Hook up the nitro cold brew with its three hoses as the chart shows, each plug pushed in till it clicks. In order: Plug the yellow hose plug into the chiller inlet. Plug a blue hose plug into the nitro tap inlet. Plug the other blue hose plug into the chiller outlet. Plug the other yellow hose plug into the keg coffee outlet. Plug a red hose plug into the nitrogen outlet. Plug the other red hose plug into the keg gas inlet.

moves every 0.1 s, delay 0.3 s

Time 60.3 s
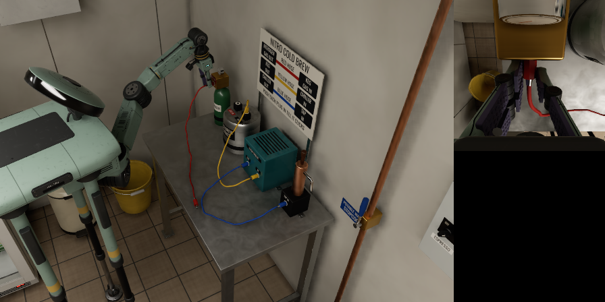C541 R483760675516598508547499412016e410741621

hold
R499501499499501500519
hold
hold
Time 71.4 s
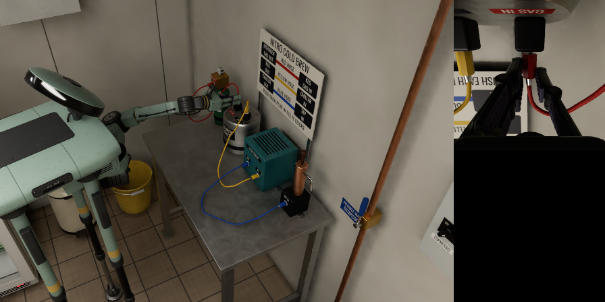C541 R515763646587517546454500589016e378784626

R501498501
hold
hold
R500499500500500500519
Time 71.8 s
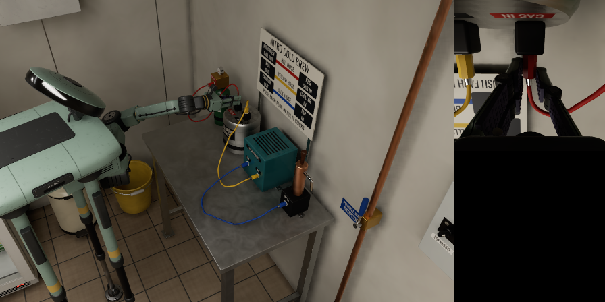C541 R515763646587520545454500589016e377783626

hold
hold
hold
hold
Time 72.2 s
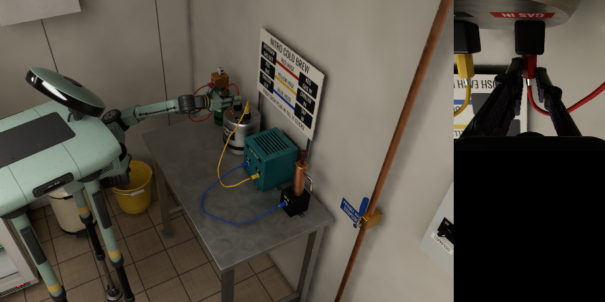C541 R515763646587520545454500589018e378782626

hold
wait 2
R489497495500500500530
R476494488
R465489482
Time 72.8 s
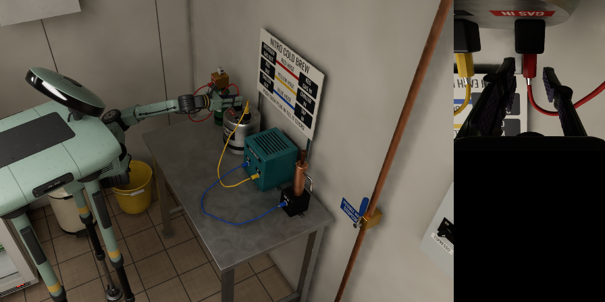C541 R515762646587520545454500589036e378782626

R462487479
R462484480
R462480481
R468476483
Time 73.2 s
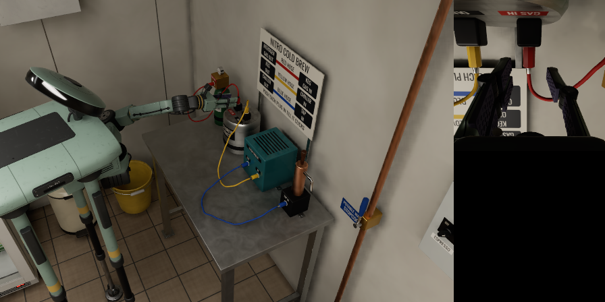C541 R507760642587520545454500589049e370782625

R474475486
R481476489
R486480492
R493488496
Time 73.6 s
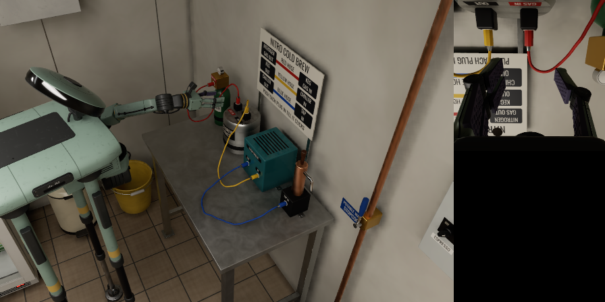C541 R492752635587520545454500589066e357777620

R498496499
hold
hold
hold
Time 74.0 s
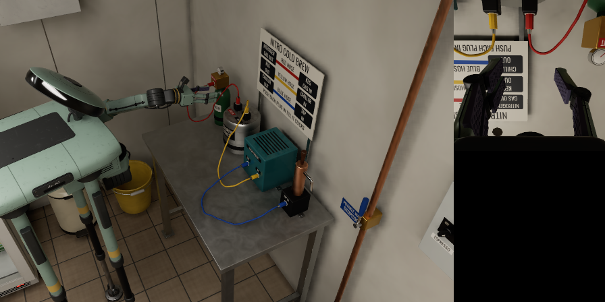C541 R486744631587520545454500589066e353772618

hold
hold
hold
hold
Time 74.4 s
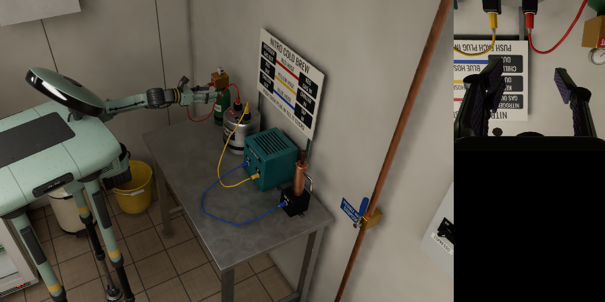C541 R486744631587520545454500589066e353772618

hold
hold
hold
hold
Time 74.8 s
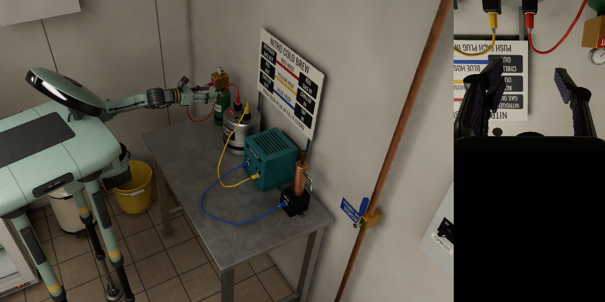C541 R486744631587520545454500589066e353772618

done
